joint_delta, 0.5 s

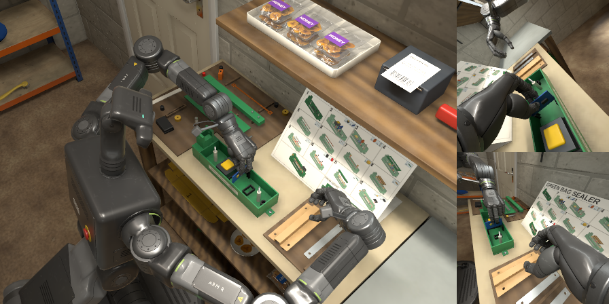R joints 106 65 -81 77 138 -79 -30, 522 -303 951, -28 44 -86, 64 75 17, 35, tips 15 22 124, 21 72 125, 4 72 125, -12 73 122, -28 74 109. L joints 120 32 -104 111 108 -35 -8, 447 -38 883, 3 -15 -99, -16 98 -15, 0, tips 17 -39 124, 24 -53 126, 6 -50 125, -10 -43 56, -22 -42 51. Torso joints 152. Base. Camera -15 -746 2000, 32 55 -77, 86 -51 0

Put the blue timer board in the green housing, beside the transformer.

R500500500500500500500501t500500500i500500500m500500500r500500500 L499500498502496502502500t500484494i498508497m499508495r500500500l500500500 B500500500
